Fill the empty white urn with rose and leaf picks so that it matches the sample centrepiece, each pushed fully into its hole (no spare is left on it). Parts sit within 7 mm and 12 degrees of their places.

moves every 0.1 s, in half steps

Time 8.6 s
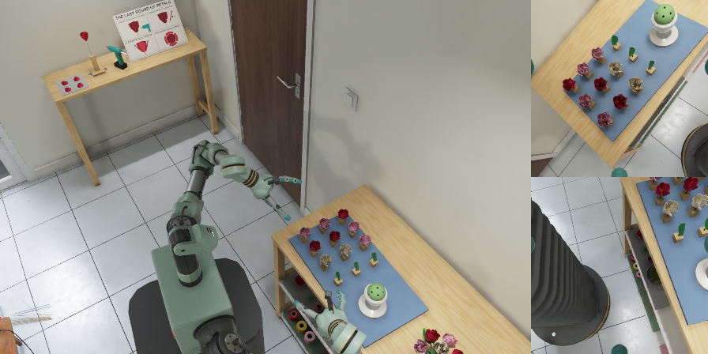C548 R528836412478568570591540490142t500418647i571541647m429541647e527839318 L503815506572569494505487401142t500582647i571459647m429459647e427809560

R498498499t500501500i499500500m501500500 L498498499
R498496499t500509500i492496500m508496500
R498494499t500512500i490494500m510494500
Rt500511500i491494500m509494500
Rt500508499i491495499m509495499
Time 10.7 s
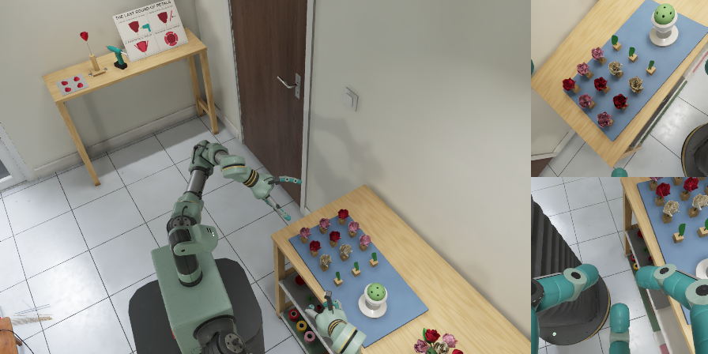C548 R528835412478568570591540490034t500472647i520512647m480512647e527839318 L503815506572569494505487401142t500582647i571459647m429459647e427809560

R498468499t500504500i499499500m501499500e503472503 L496468499e502472499
R496450499t500506498i494496497m506496497e505456505 L498450499e504456499
R496440499t500511496i489494494m511494494e505446505 L499440498e506446500
R496442499t500500501i501501500m499501500e501446502 L499442498e504448499
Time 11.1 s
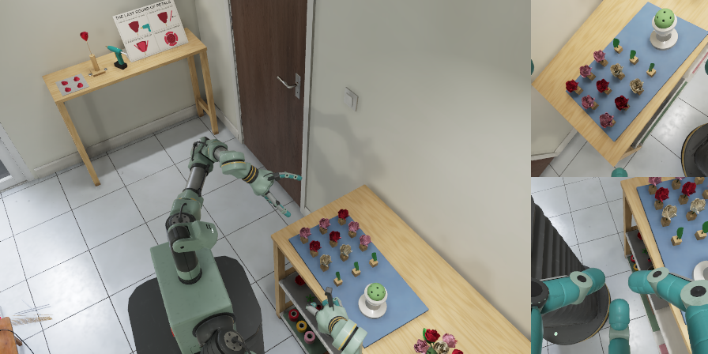C548 R528829412478568570591540490017t500480644i513507643m487507643e528833318 L503809507572569494505487401142t500582647i571459647m429459647e427803560

R498454499i507504503m493504503e498452499 L497454497e500456500
Rt500495503
hold
hold
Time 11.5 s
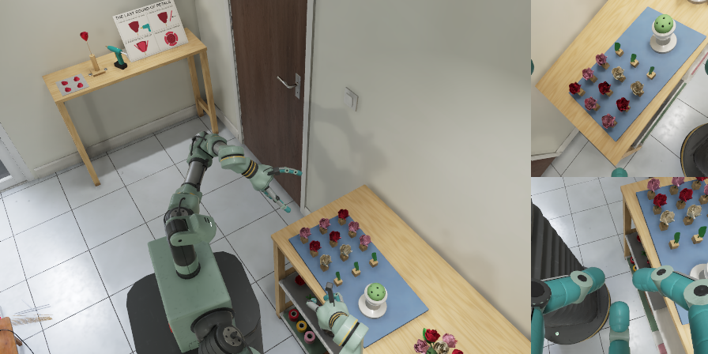C548 R528823412478568570591540490028t500477646i519511646m481511646e527827318 L503804506572569494505487401142t500582647i571459647m429459647e427798560

L498498499
hold
L498496499
hold
B501501502
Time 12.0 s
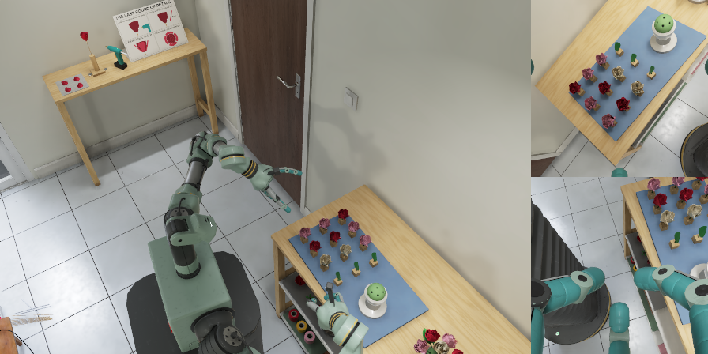C548 R528823412478568570591540490029t500477646i519511646m481511646e527827318 L503804506572569494505487401142t500582647i571459647m429459647e427798560

B504506510
B509514523
B514523537
B518532549
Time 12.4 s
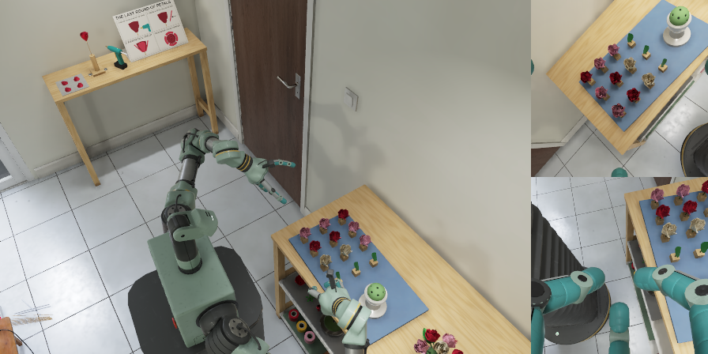C548 R530823427472568568592540498029t500477646i519511646m481511646e535827331 L497803519572569501513487402142t500582647i571459647m429459647e419798566

B521539559
B524543568
B526546574
B526549576
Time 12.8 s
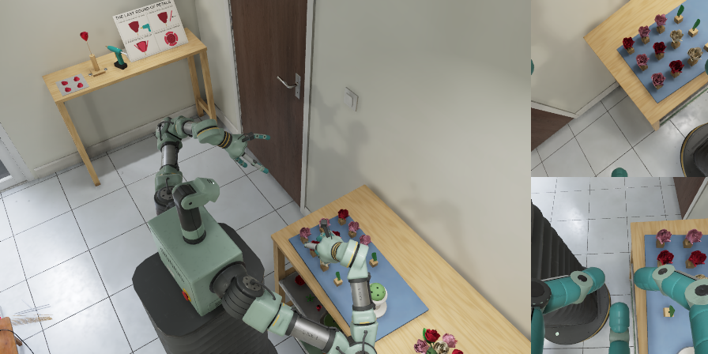C548 R527823471459568561590540516029t500477646i519511646m481511646e551827374 L476804554571569515533487406142t500582647i571459647m429459647e391798582

B526549576
B525547573
B524543568
B522538560
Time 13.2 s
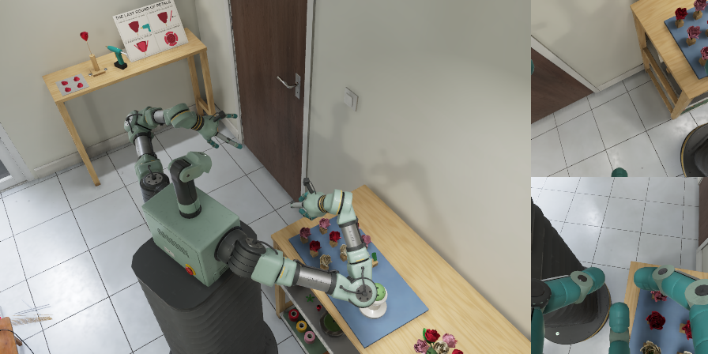C548 R514823512447568551585540535029t500477646i519511646m481511646e558827423 L447804583566569529551486415142t500582647i571459647m429459647e358797593

B518532551
B514524539
B509515525
B504507511
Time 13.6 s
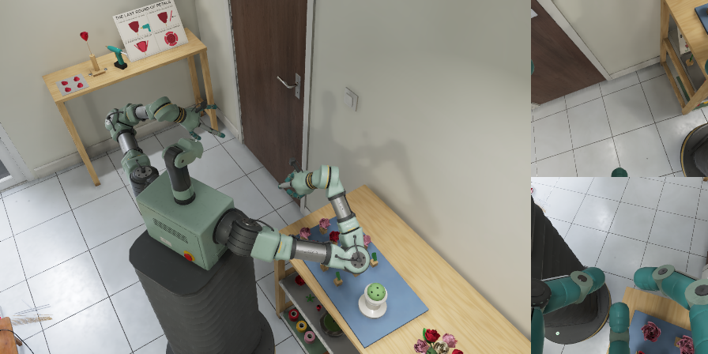C548 R504823531442568545581540543029t500477646i519511646m481511646e558827451 L430804595563569535560486421142t500582647i571459647m429459647e339797596

hold
hold
hold
hold
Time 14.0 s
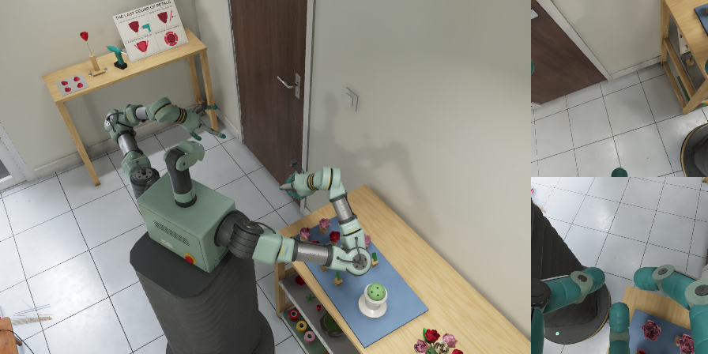C548 R505823530442568545581540543029t500477646i519511646m481511646e557827452 L432803593563569536560487421142t500582647i571459647m429459647e338798596

hold
hold
hold
hold
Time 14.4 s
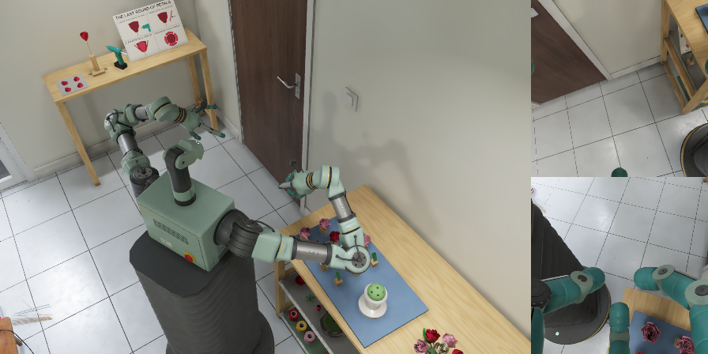C548 R505823531442568545581540543029t500477646i519511646m481511646e557827453 L431804595563569536560487421142t500582647i571459647m429459647e338798596

hold
hold
hold
hold
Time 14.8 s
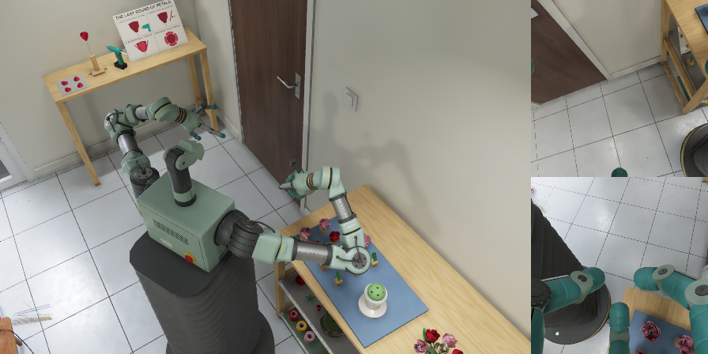C548 R505823530442568545581540543029t500477646i519511646m481511646e557827452 L431804594563569536560487421142t500582647i571459647m429459647e338798596

R504504493
R510512486
R525528472499500496500
R539542459496498491500
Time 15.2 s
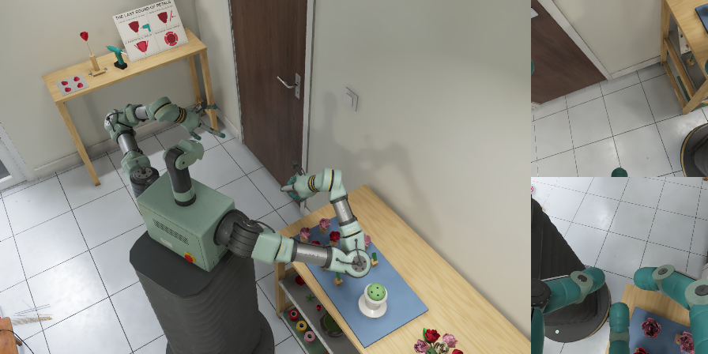C548 R507826528443569545581540543029t500477646i519511646m481511646e557827449 L431804594563569536560487421142t500582647i571459647m429459647e338798596

R556562443494496484500
R569576432489494478500
R578586424487492471500
R582590421484490468500
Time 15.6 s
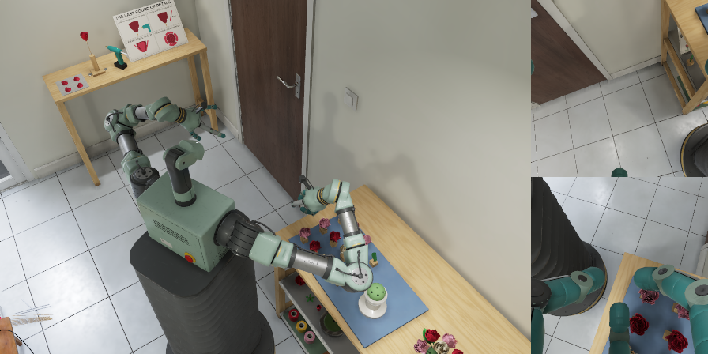C548 R518838518450577540584532544029t500477646i519511646m481511646e556823434 L431804594563569536560487421142t500582647i571459647m429459647e338798596

R583594420485490467500
R583596420485490467500
R583598420485490465500
R583598420483490464500
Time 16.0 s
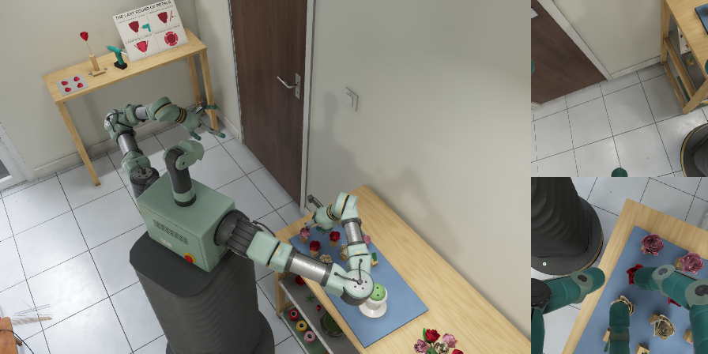C548 R532854506463588531586520546029t500477646i519511646m480511646e554814419 L431804594563569536560487421142t500582647i571459647m429459647e338798596

R582598421483490464500
R580600423485490467500
R578604424486492469500
R577606426489494474500
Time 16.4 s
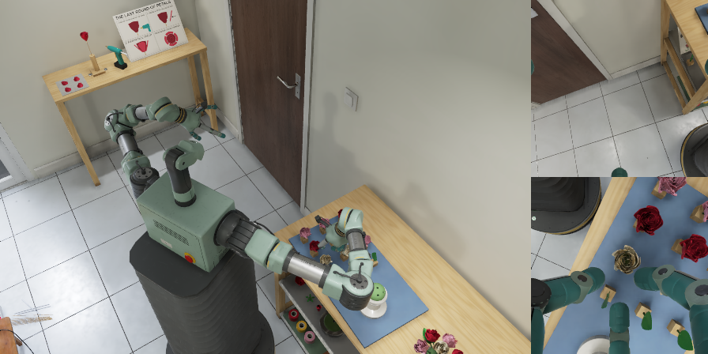C548 R545871494477595522587509549029t500477646i519511646m480511646e551805413 L431804594563569536560487421142t500582647i571459647m429459647e338798596

R574610429
R569610432
R558606444
R546594455498502499500
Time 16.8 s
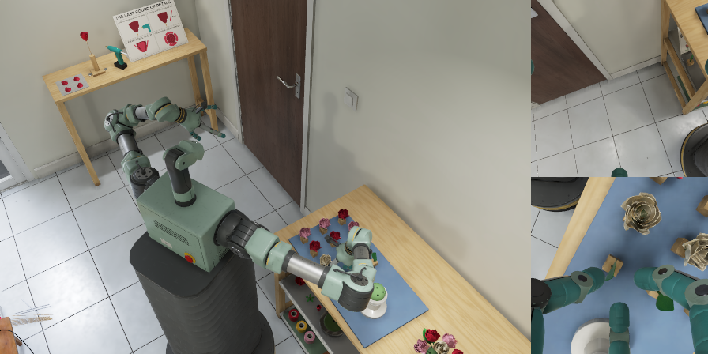C548 R556888485482596519586506550029t500477646i519511646m480511646e550803410 L431804594563569536560487421142t500582647i571459647m429459647e338798596

R527574472
R513552483
hold
R499512496
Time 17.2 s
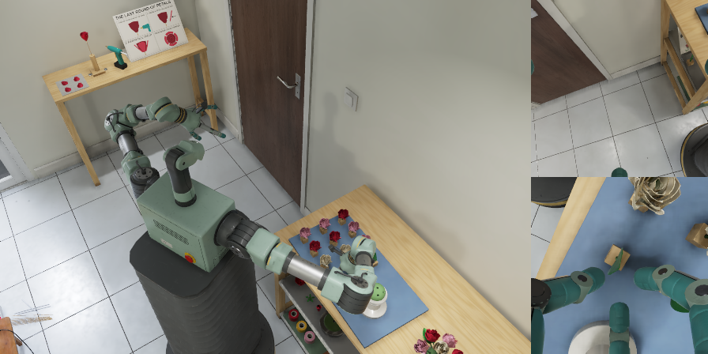C548 R559897482481596519587507549029t500477646i519511646m480511646e550807411 L431804594563569536560487421142t500582647i571459647m429459647e338798596

hold
hold
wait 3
R498496501
hold
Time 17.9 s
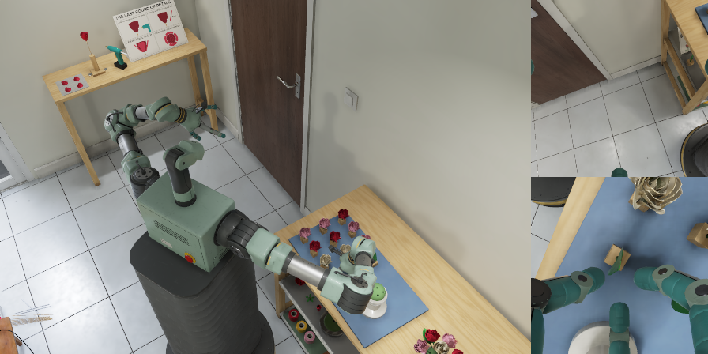C548 R559897482482596519587507549029t500477646i519511646m480511646e550808411 L431804594563569536560487421142t500582647i571459647m429459647e338798596

hold
hold
R496502501
R496508501
R493518504502500501500
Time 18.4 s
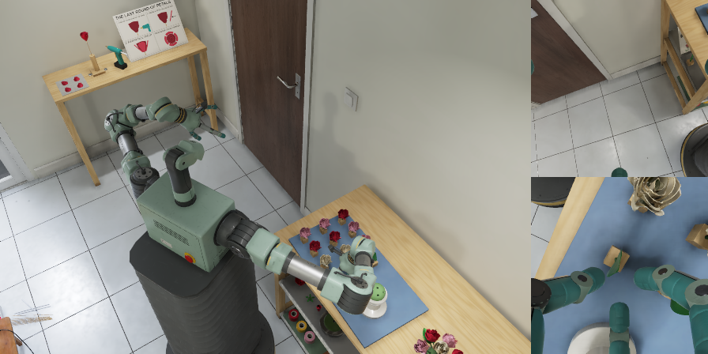C548 R559897483482596519587507549029t500477646i519511646m480511646e550809411 L431804594563569536560487421142t500582647i571459647m429459647e338798596

R492530508
R491538510
R491540510t500504500i497498500m503498500
R492532508t500505500
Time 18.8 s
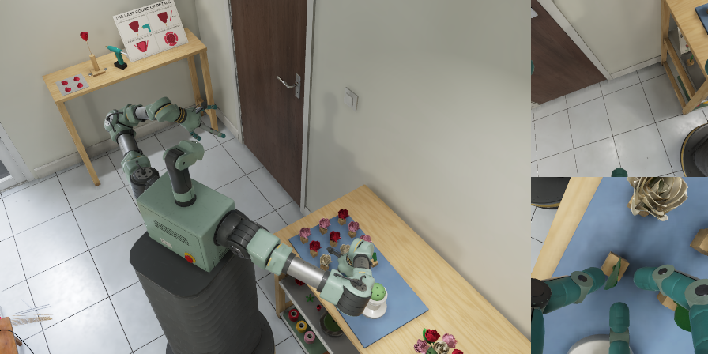C548 R558903484481596520587507549028t500478646i519511646m481511646e550814412 L431804594563569536560487421142t500582647i571459647m429459647e338798596

R492524506i496498500m504498500
Rt500505500i496498500m504498500
Rt500505500i496498500m504498500
Rt500505500i496498500m504498500
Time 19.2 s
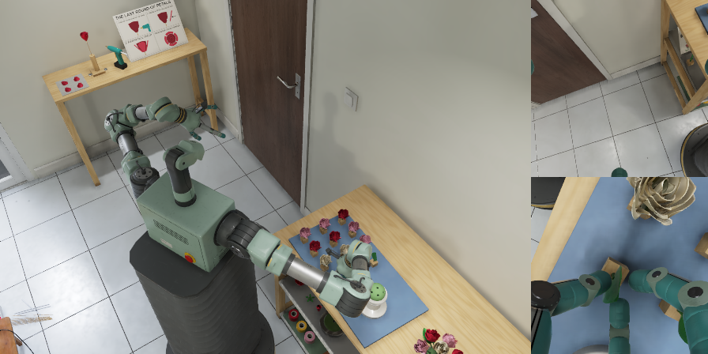C548 R557906485481596520587507549017t500485647i515508646m485508646e550817413 L431804594563569536560487421142t500582647i571459647m429459647e338798596

Rt500505500i496498500m504498500
Rt500505500i496498500m504498500
Rt500505500i496498500m504498500
Rt500499500i496498500m504498500
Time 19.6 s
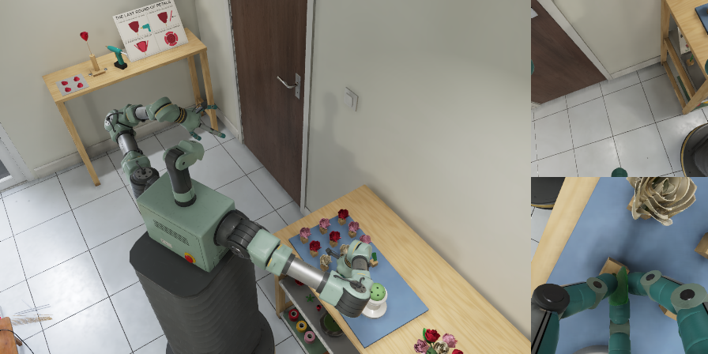C548 R557906485481596520587507549007t500490647i511507647m489507647e550817413 L431804594563569536560487421142t500582647i571459647m429459647e338798596

Rt500501500i500499500m500499500
Rt500504497i496497497m504497497
R499498498502502501500t500507497i496497497
R499498496502506501500i496496497m504497497
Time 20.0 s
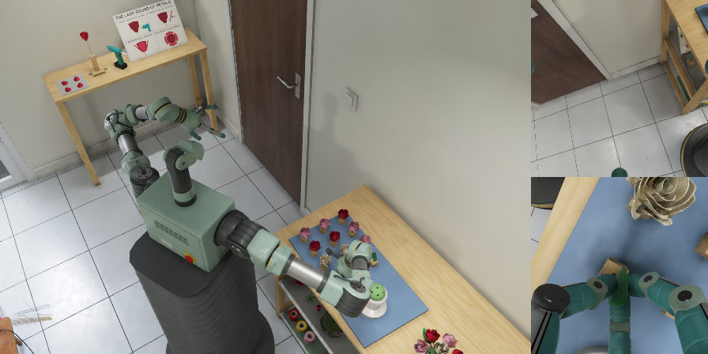C548 R557906485481596520587507549004t500490646i509506646m492506646e550817413 L431804594563569536560487421142t500582647i571459647m429459647e338798596

R499498496506514502500m502497499
R499498496510520503500
R497498495513528506500
R497498495517534507500
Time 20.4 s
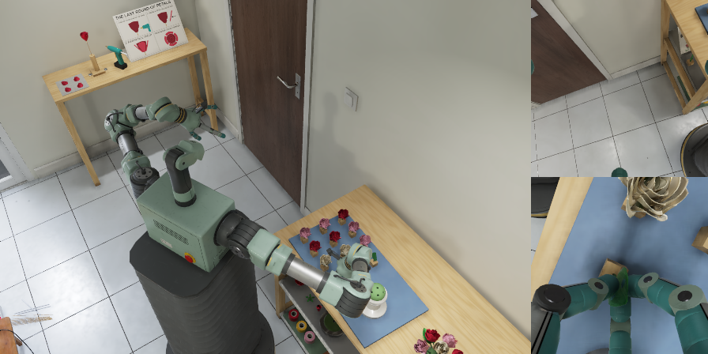C548 R557906485482595525591506541003t500491646i508506646m492506646e549815411 L431804594563569536560487421142t500582647i571459647m429459647e338798596

R497498495519538505500
R497498495519538505500
R498498493522538504500
R496498493522538504500
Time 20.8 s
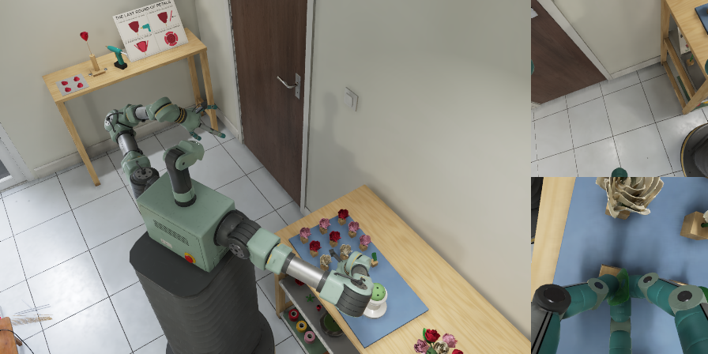C548 R557906484485591538597506523003t500491646i508506646m492505646e549808409 L431804594563569536560487421142t500582647i571459647m429459647e338798596

R495498495524538503500
R495498495525538501500i498495499m501496499
R495498495525536499500
R495500495527536499500
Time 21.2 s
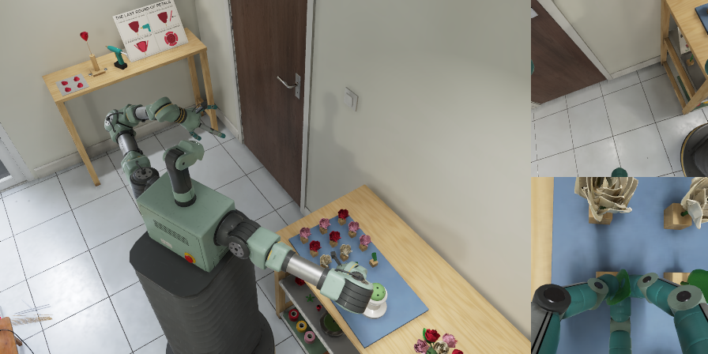C548 R557907484494586551600505503003t500490646i508505646m493505646e549803409 L431804594563569536560487421142t500582647i571459647m429459647e338798596

R493500494532532499500
R493500496532530497500
R495500495535528495500
R497500495535526493500i499496498m499497500
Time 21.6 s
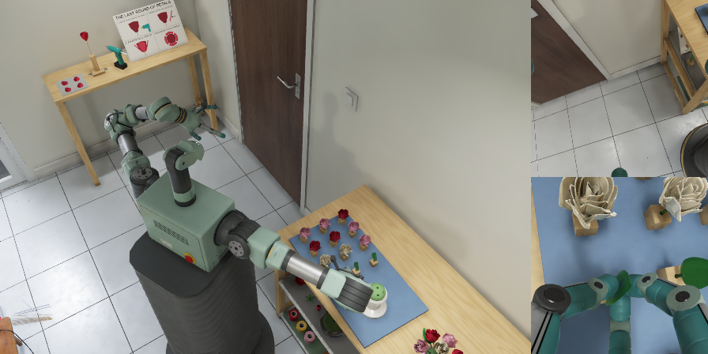C548 R557907484504576565599505487003t500490647i508505646m493505646e549802408 L431804594563569536560487421142t500582647i571459647m429459647e338798596

R497500495538524492500
R495502495538522490500
R495502495539520488500
R493502496539520486500
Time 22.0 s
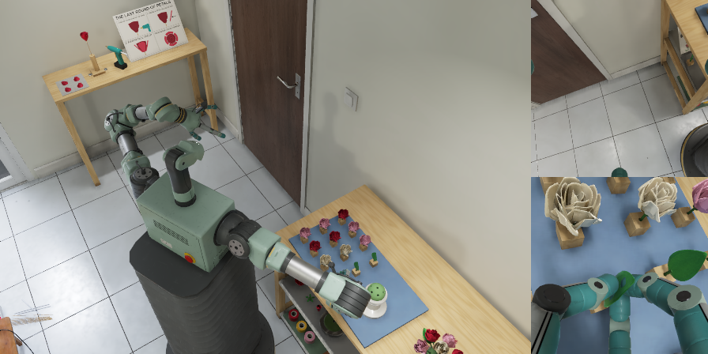C548 R557907483516561578597505476003t500490647i508505646m492505646e548808406 L431804594563569536560487421142t500582647i571459647m429459647e338798596

R493502496537520486500
R495502496538520484500
R495502496538518484500e461580475
R495498496536518483500
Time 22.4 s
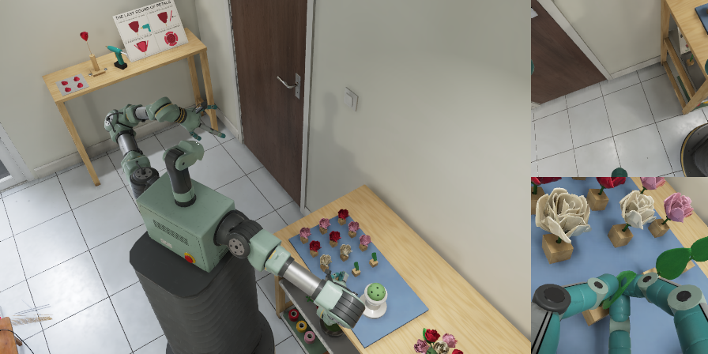C548 R557907483529543586594503467003t500490647i508506646m492505646e544818403 L431804594563569536560487421142t500582647i571459647m429459647e338798596

R495480496529514487500
R497458497519510491500
R498450499
R498456501
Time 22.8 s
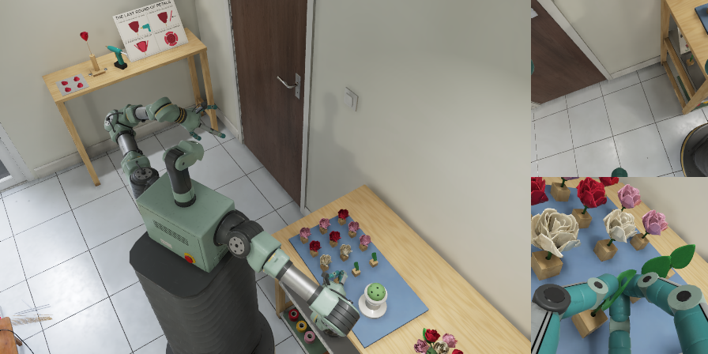C548 R556903483536530588592503461003t500490647i508506646m492505646e541822401 L431804594563569536560487421142t500582647i571459647m429459647e338798596

R498470499
hold
hold
hold
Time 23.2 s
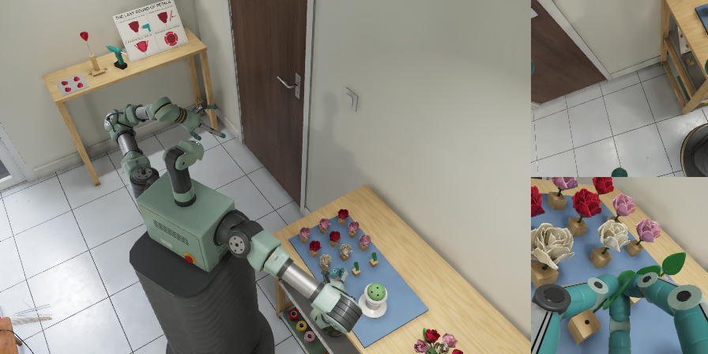C548 R556899483537529588592502461003t500490647i508505646m492505646e542819402 L431804594563569536560487421142t500582647i571459647m429459647e338798596

hold
R498498499
R498496499
R500492492
R501484484
R500474469505504504500
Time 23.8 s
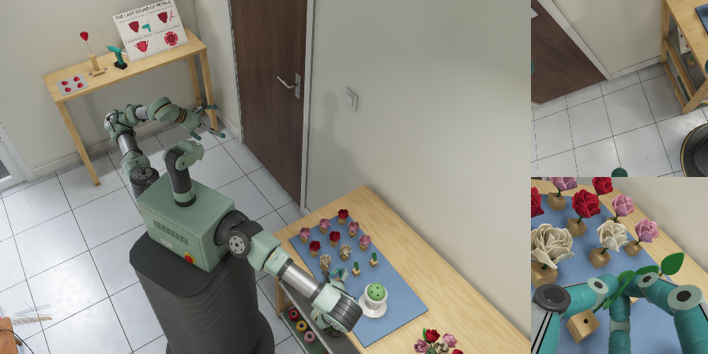C548 R556898482537529588592502461003t500490647i508505646m492505646e543817402 L431804594563569536560487421142t500582647i571459647m429459647e338798596

R499466460510510507500
R498464456520518510500
R495466459528526512500
R494468463532532513500
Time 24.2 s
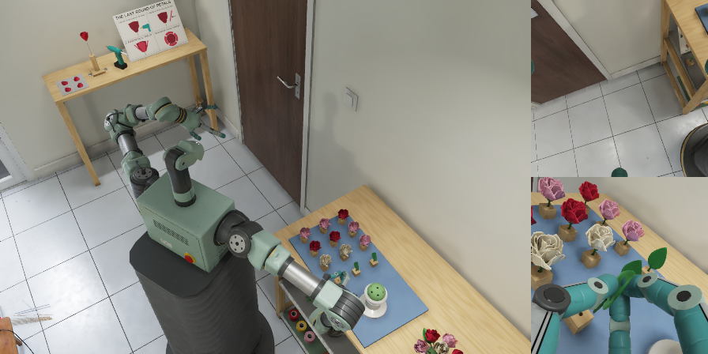C548 R557894476542524588589510455003t500490647i508505646m492505646e543814402 L431804594563569536560487421142t500582647i571459647m429459647e338798596

R491468466535536514500
R493468467535538514500
R491470466533538516500
R491470466533540516500
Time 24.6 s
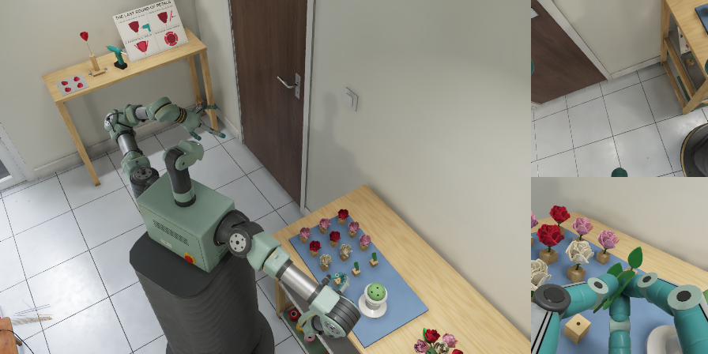C548 R556889471557512581577527442003t500490647i508505646m492505646e540818399 L431804594563569536560487421142t500582647i571459647m429459647e338798596

R491470466531540515500
R491472466531540515500
R491474466532542513500
R491478464530542513500
